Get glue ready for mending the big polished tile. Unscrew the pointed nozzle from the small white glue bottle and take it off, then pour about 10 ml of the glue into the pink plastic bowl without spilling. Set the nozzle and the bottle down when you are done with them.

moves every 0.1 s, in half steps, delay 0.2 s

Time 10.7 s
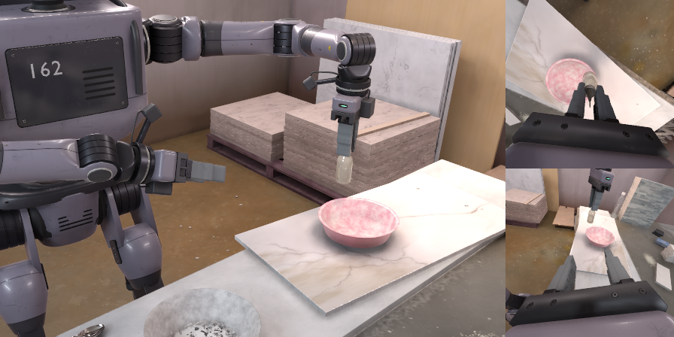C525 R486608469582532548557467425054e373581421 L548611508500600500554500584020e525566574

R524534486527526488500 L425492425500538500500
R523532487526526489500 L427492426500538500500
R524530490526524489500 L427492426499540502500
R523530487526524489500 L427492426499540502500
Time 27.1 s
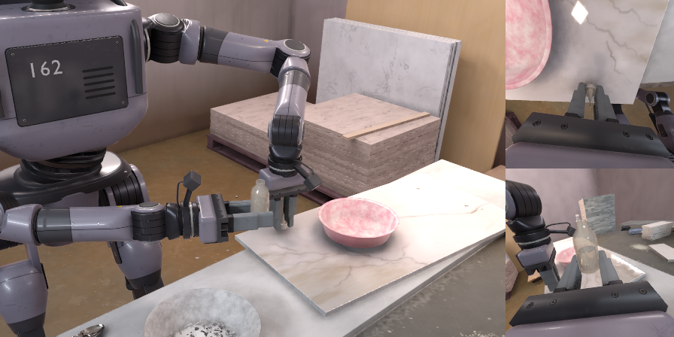C525 R511624468598500517517500402033e384623461 L518650499500600500408500461020e524578568

hold
hold
L500502500500500500525
hold
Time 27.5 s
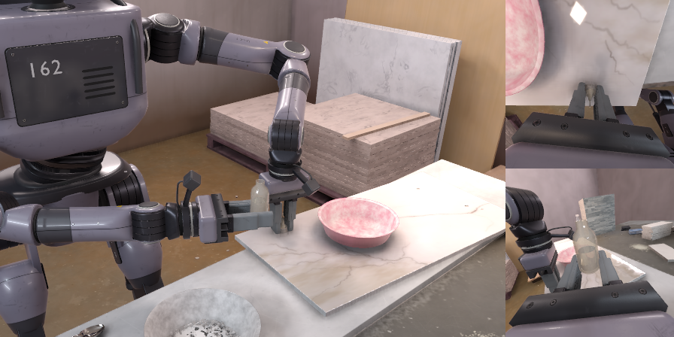C525 R510624468598500517517500402033e384623461 L518651499500600500407500462020e524578568

hold
hold
hold
L500500500
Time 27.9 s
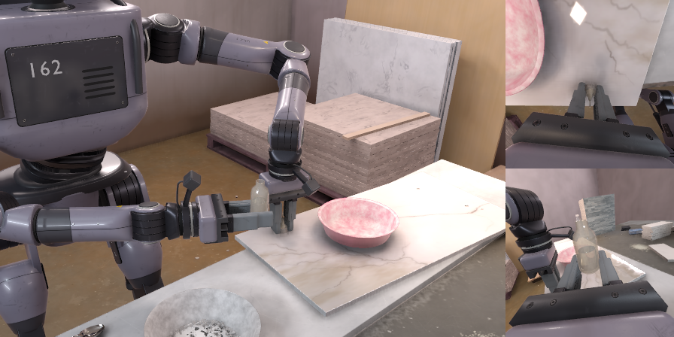C525 R510624468598500517517500402033e384623461 L518651499500600500407500462020e524578568

L500488500500500500515
L500470500
L501450498497500501500
L499436497496502500500
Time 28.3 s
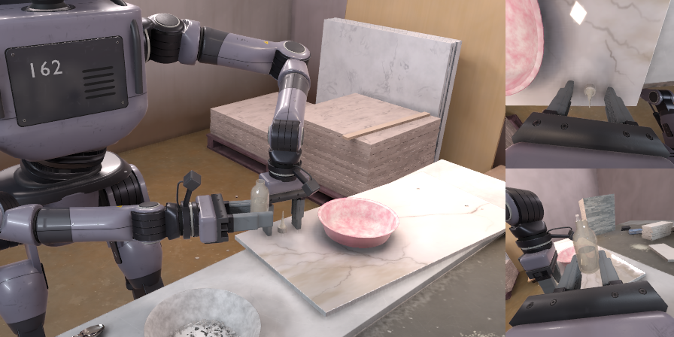C525 R511624468598500517517500402033e384623461 L518650499500600500407500462060e524578569

L501434494491504500500
L501440489484506500500
L500452484477510501500
L500466479470514500500
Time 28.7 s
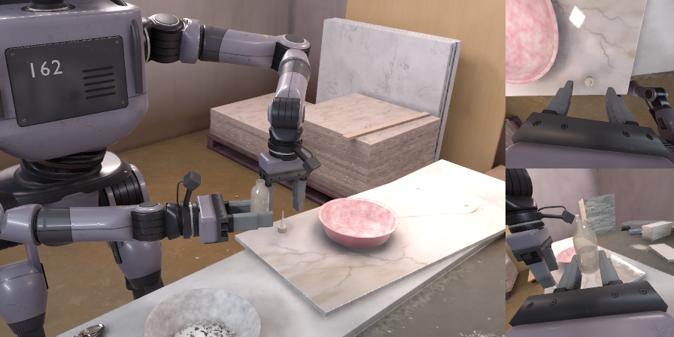C525 R510624468598500517517500402033e384623461 L518637498500600495407498464060e525573573

L502472476466516500500
L502474476466518500500
L499474477465518501500
L499474477463516500500
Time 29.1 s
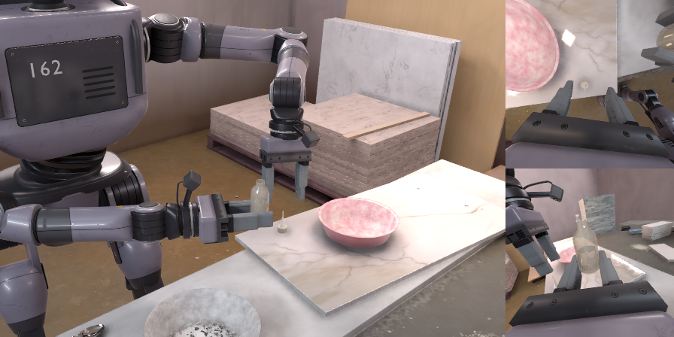C525 R511624468598500517517500402033e384623461 L518629494499596473403492475060e523571581

L499474477464516499500
L498472478464516499500
L499472477463518500500
L498472478463518500500
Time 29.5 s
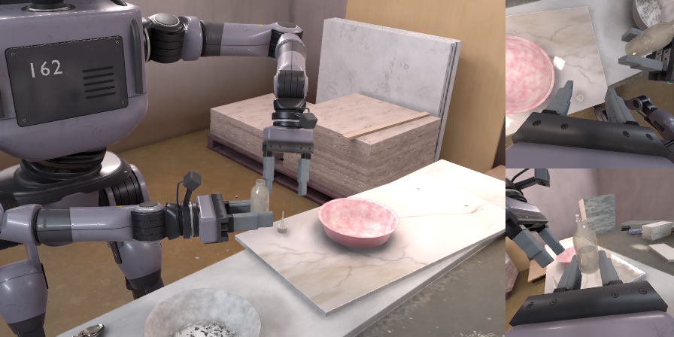C525 R511624468598500517517500402033e384623461 L518624489495588452401488488060e521570587

L498472478463518500500
L495470479463518500500
L495470479463518500500
L494472478466516500500
